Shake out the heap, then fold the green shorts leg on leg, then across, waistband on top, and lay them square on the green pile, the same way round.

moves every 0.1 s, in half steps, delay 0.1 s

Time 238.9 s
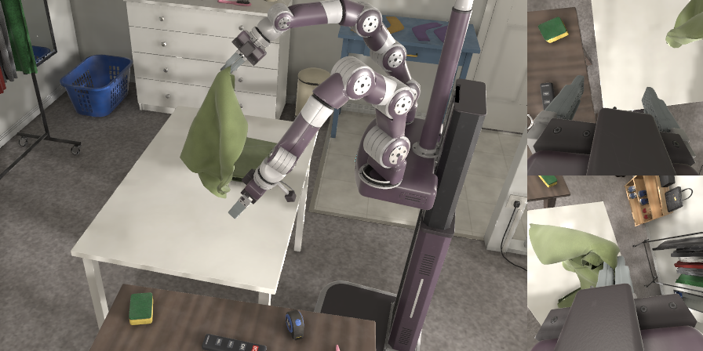C536 R475673620431571488429436530007e581636648 L492743549456586523547500588094e560642556

hold
hold
hold
hold
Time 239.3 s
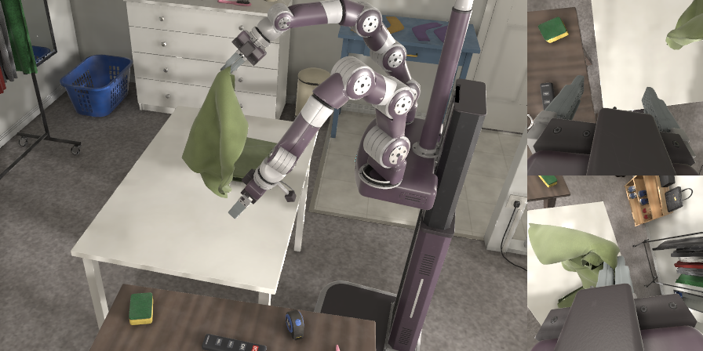C536 R475673620431571488429436530007e581636648 L492743549456586523547500588094e560642556

hold
hold
hold
hold
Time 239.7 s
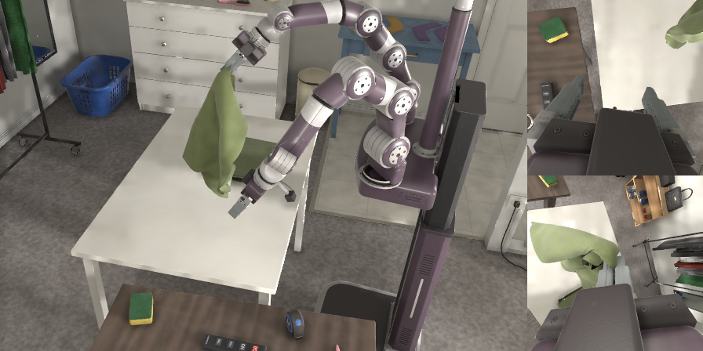C536 R475673620431571488429436530007e581636648 L492743549456586523547500588094e560642556

hold
hold
hold
hold
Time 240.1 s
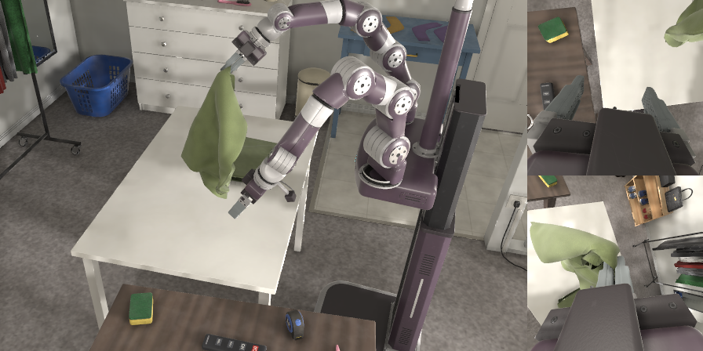C536 R475673620431571488429436530007e581636648 L492743549456586523547500588094e560642556

hold
hold
hold
hold
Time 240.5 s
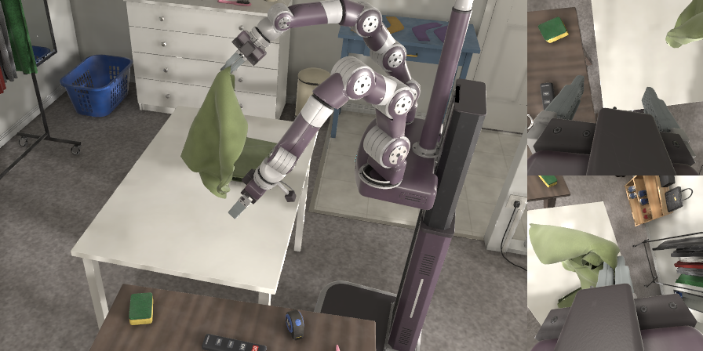C536 R475673620431571488429436530007e581636648 L492743549456586523547500588094e560642556

hold
hold
hold
hold
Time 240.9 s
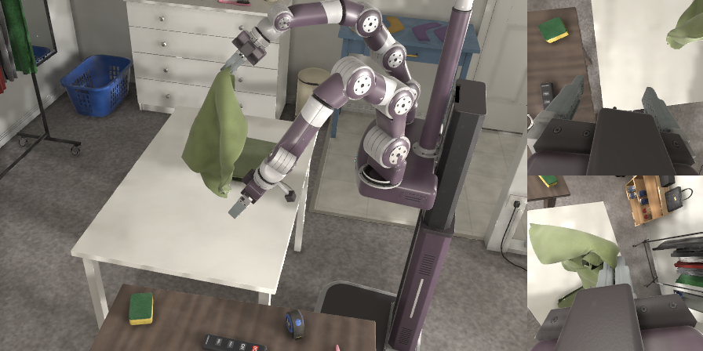C536 R475673620431571488429436530007e581636648 L492743549456586523547500588094e560642556

hold
hold
hold
hold
hold
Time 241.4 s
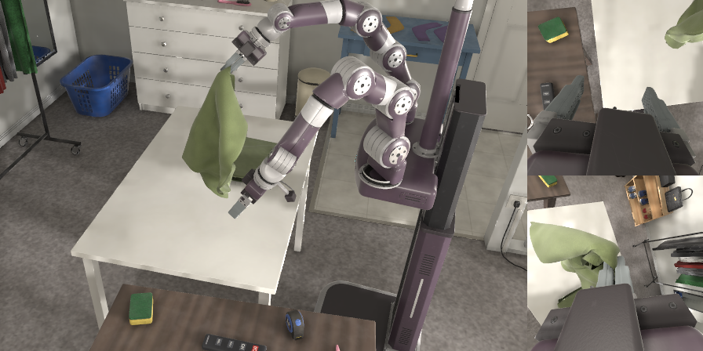C536 R475673620431571488429436530007e581636648 L492743549456586523547500588094e560642556

hold
hold
hold
hold
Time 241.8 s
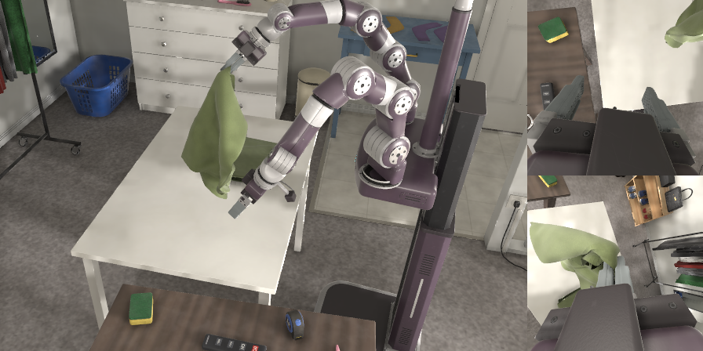C536 R475673620431571488429436530007e581636648 L492743549456586523547500588094e560642556

hold
hold
hold
hold
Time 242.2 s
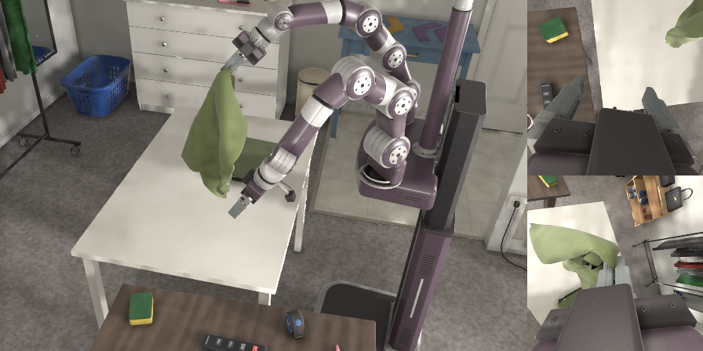C536 R475673620431571488429436530007e581636648 L492743549456586523547500588094e560642556

hold
hold
hold
hold
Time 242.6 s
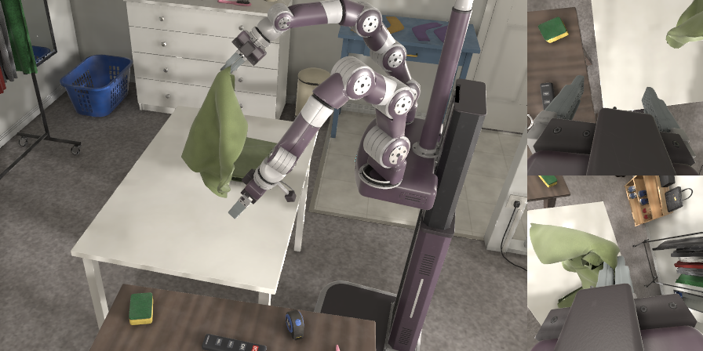C536 R475673620431571488429436530007e581636648 L492743549456586523547500588094e560642556

hold
hold
hold
hold
hold
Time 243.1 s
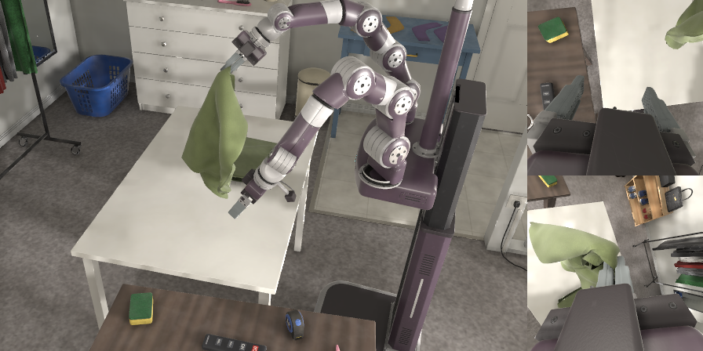C536 R475673620431571488429436530007e581636648 L492743549456586523547500588094e560642556

hold
hold
hold
hold
hold
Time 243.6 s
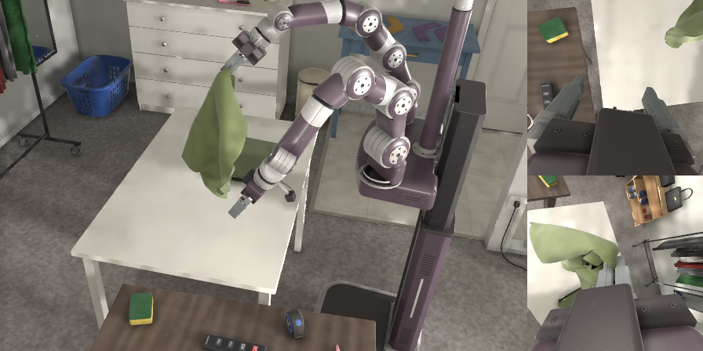C536 R475673620431571488429436530007e581636648 L492743549456586523547500588094e560642556

hold
hold
hold
R498498506 L504488511502500505500
R492498509498500504500 L508476523506498511500
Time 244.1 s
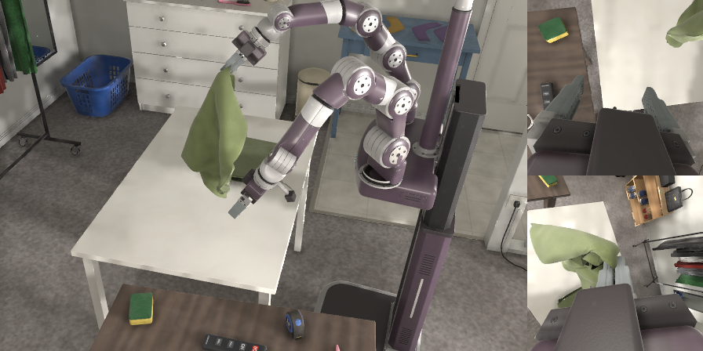C536 R475673620431571488429436530007e581636648 L492743549456586523547500588094e560642556

R487498516 L510464537510498517500
R482498521498502504500 L510454548512498523500
R480500522 L508450551513498525500e546490524
R481500520500502504500 L508450551513498525500e541486522
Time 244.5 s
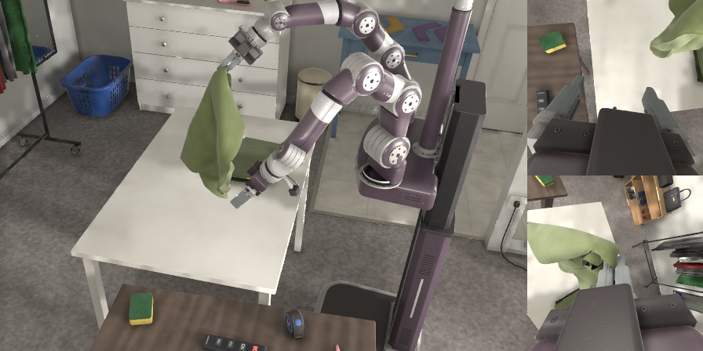C536 R471673622430571488430436531007e578638649 L493736556445579528545500589094e568640560

R481500518 L508452551513500525500e535484519
R481500518498502504500e492504503 L508454553513500525500e527482518
R483500519498502504500e485514504 L509456554512502523500e522482516
R484500517e485518504 L509456556510506517500e516482513
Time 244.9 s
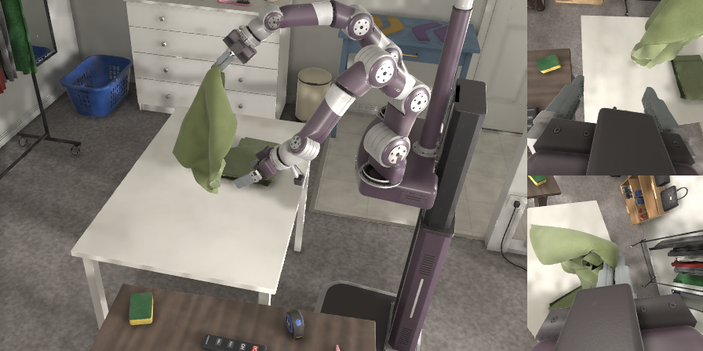C536 R466674626429570488431435532007e575640650 L494727566432565533544500590094e576637564

R485498515500500504500 L508458558511508515500e514484513
R487498516e495502502 L505458559510508517500e508482512
R487500514498500504500e489512506 L505460559510506517500e504484511
R487498514498500504500e487516505 L504462561510506517500e502486512
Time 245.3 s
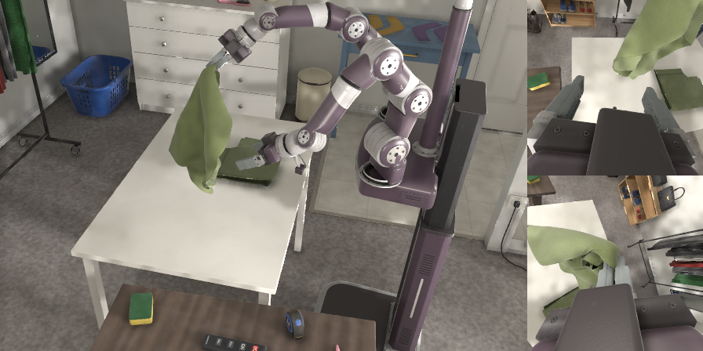C536 R462675629428569489432434532007e572642651 L495718578426554540548500588094e579633568

R489498515e489512504 L502462562511508515500e498488510
R490498513500500504500e491506505 L501462559509508515500e496488509
R493498510e494506504 L501470548507506514500e496494509
R497498507498502504500e497504503 L501478538506504511500
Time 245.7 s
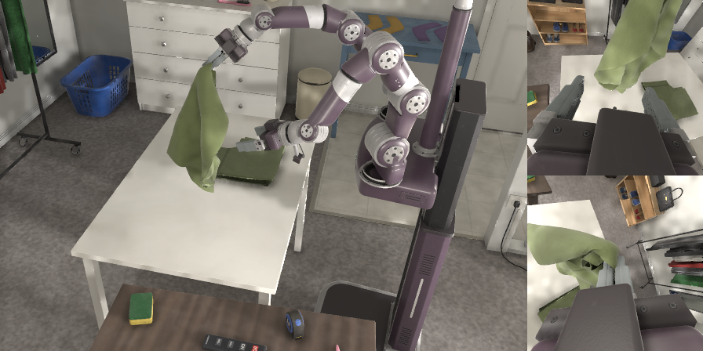C536 R459675632427567488433433532007e569645652 L494711590423543547552500586094e580630570

Re497502501 L502486520
R504496502499500502500
R504496502
L504498502
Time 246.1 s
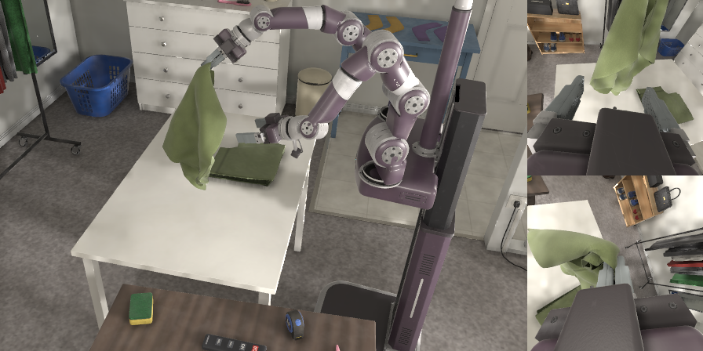C536 R458676633426567488434433532007e569645652 L494708595421538549553500585094e580630571

hold
L504498502
hold
hold
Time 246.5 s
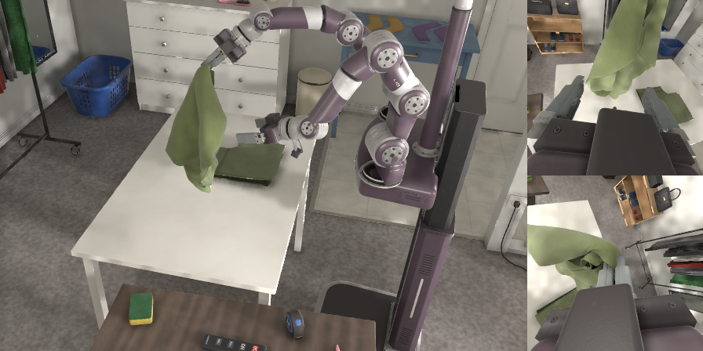C536 R458676633426567488434433532007e569645652 L494708595421538549553500585094e580630571

hold
hold
hold
hold
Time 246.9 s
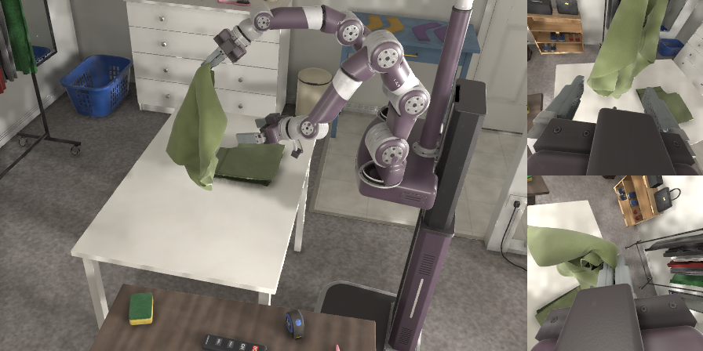C536 R458676633426567488434433532007e569645652 L494708595421538549553500585094e580630571

hold
hold
hold
hold
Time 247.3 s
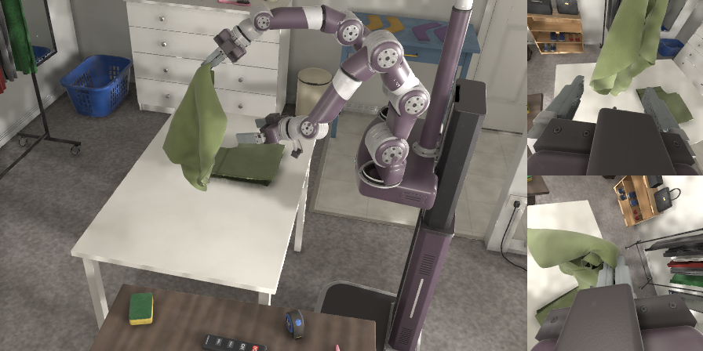C536 R458676633426567488434433532007e569645652 L494708595421538549553500585094e580630571

hold
hold
hold
hold
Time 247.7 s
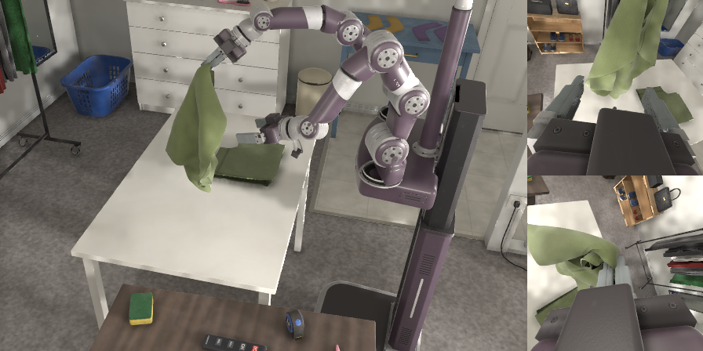C536 R458676633426567488434433532007e569645652 L494708595421538549553500585094e580630571

hold
hold
hold
hold
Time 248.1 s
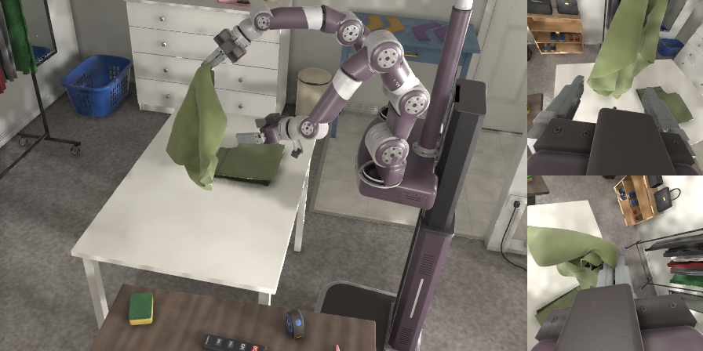C536 R458676633426567488434433532007e569645652 L494708595421538549553500585094e580630571

hold
hold
hold
hold
